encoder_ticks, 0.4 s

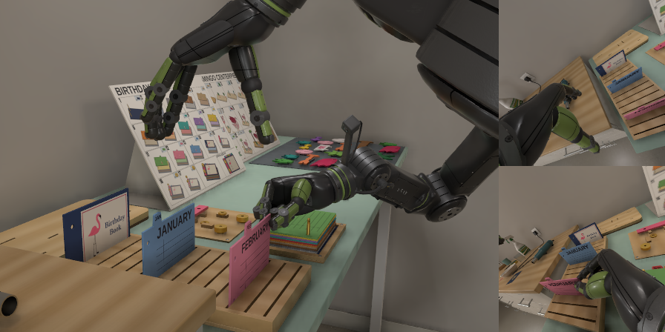R joints 25 32 -47 125 -163 43 -76, 442 31 69, 14 93 -34, 99 -15 0, 0, tips 15 39 124, 17 53 126, 6 44 74, -10 40 66, -21 39 59. L joints 113 60 -83 116 82 -88 56, 457 240 240, 0 0 -100, -100 0 0, 96, tips 15 12 123, 21 -106 124, 4 -106 125, -13 -107 122, -28 -104 102. Torso joints 334. Base. Camera 261 763 331, 27 -93 -23, -96 -29 2
2330,2417,1517,3476,192,2538,1179,0,15,39,124,17,53,126,6,44,74,-10,40,66,-21,39,59,3334,2733,1102,3371,2976,1043,2682,96,15,12,123,21,-106,124,4,-106,125,-13,-107,122,-28,-104,102,334,0,0,2048

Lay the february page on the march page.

2334,2417,1518,3480,195,2545,1181,0,18,63,113,21,29,114,6,44,68,-10,40,62,-20,39,56,3334,2733,1102,3371,2976,1043,2682,96,15,12,123,21,-106,124,4,-106,125,-13,-107,122,-28,-104,102,334,0,0,2048
